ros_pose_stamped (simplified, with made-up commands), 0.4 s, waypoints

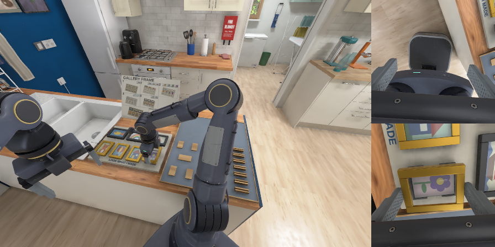R 421 -269 68, 10 -2 -99, 48 -88 6, 94. L 378 -6 281, 0 0 -100, 0 -100 0, 110. Base. Head -50 42. Camera 26 -65 645, 48 -57 -67, -77 -64 0
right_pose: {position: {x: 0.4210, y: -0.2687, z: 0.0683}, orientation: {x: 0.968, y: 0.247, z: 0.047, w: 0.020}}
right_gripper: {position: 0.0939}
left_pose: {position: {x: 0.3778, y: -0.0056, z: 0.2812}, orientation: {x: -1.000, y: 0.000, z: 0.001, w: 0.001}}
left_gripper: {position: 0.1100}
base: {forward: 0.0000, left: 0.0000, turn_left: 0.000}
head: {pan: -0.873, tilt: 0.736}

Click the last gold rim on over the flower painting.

right_pose: {position: {x: 0.4210, y: -0.2682, z: 0.0630}, orientation: {x: 0.968, y: 0.247, z: 0.043, w: 0.014}}
right_gripper: {position: 0.0819}
left_pose: {position: {x: 0.3776, y: -0.0059, z: 0.2812}, orientation: {x: -1.000, y: 0.000, z: 0.001, w: 0.001}}
base: {forward: 0.0000, left: -0.0001, turn_left: 0.000}
head: {pan: -0.855, tilt: 0.736}
